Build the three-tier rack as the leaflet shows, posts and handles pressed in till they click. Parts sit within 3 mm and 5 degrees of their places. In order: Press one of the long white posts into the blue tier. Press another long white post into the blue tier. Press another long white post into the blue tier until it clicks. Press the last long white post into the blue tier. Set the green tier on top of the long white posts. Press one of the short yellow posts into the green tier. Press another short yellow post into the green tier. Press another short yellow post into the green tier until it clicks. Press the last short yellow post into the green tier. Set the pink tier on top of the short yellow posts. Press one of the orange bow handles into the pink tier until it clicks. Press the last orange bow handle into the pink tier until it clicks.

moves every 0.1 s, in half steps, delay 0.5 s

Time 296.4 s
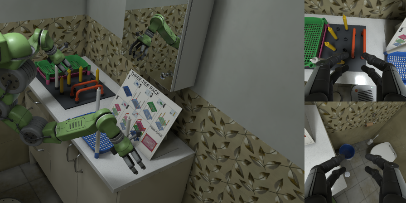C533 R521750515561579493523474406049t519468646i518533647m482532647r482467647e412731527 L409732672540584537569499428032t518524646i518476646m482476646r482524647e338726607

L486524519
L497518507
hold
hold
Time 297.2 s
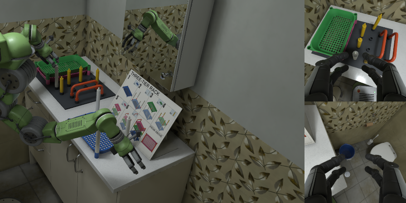C533 R521750515561579493523474406049t519468646i518533647m482532647r482467647e412731527 L390735688532584544581500442033t518524646i518475646m482475646r482525647e334727609

L503544505t500493498i500510497m500510497r500490497
L504548507t500498500i500502500m500502500r500498500
L504544507t500496501i500503501m500503501r500496501
L503534505t500498501i500502501m500502501r500498501
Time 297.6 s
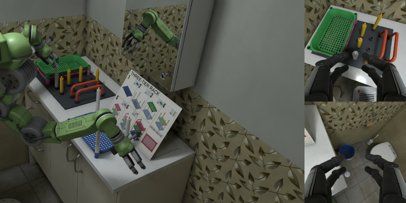C533 R521750515561579493523474406049t519468646i518533647m482532647r482467647e412731527 L391736688532584544581500442033t518524646i518475646m482475646r482525647e334728609

L500518502t500496500r500496500
Lt500495500i500505500m500505500r500495500
Lt500495500i500504500m500504500r500495500
Lt500495500i500504500m500504500r500495500
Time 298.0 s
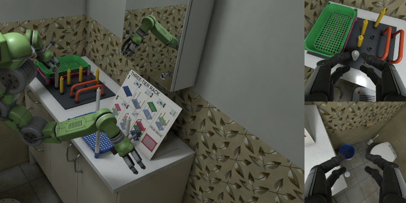C533 R521750515561579493523474406049t519468646i518533647m482532647r482467647e412731527 L392746689531584544581500442025t518521646i518480646m482480646r482520646e333732607

Lt500501500i500499500m500505500r500495500
Lr500495500
Lm500504500r500495500
Lm500505500r500495500
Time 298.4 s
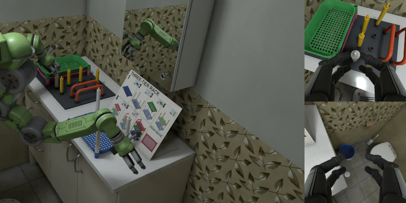C533 R521750515561579493523474406049t519468646i518533647m482532647r482467647e412731527 L392749690532584544581500442018t518516647i518483647m482483646r482516647e333732607

Lr500495500
Lm500505500
Lt500496499i500505499m500504499r500495498
Lt500478490i500530485m500528483r500472482
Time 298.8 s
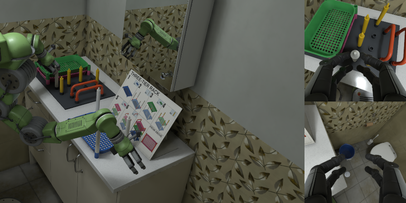C533 R521750515561579493523474406049t519468646i518533647m482532647r482467647e412731527 L392749690531584544581500442019t518517647i518482647m482488646r482510647e333732607

Lt500463477i500549465m500545461r500454459
Lt500458467i500554450m500551445r500449444
Lt500459469i500554451m500550447r500450446
Lm500550448
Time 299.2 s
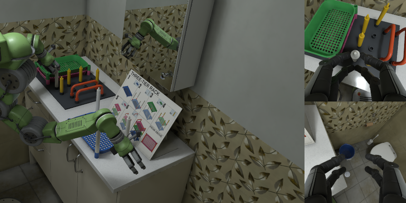C533 R521750515561579493523474406049t519468646i518533647m482532647r482467647e412731527 L392749690531584544581500442018t518517647i518482647m482492647r482506647e333732607

L498496498t500461471
L498480498
L497464495498500500500
L489452476498504500500
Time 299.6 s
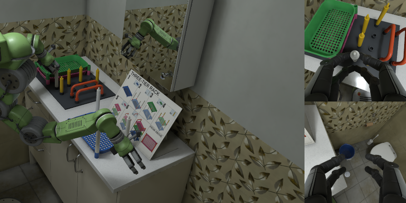C533 R521750515561579493523474406049t519468646i518533647m482532647r482467647e412731527 L392749690531584544581500442012t519512645i518484646m482495645r482503645e333732607

L484448452498508500500
L488456423498514502500
L500468402498520502500
L518482396496524503500
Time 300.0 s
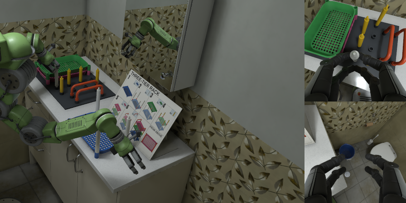C533 R521750515561579493523474406049t519468646i518533647m482532647r482467647e412731527 L392745690531584544581500442012t519512645i518484646m482495645r482503645e334731608

L534490399496526503500
L547496402496528503500
L552498404496530501500
L554498405498530498500
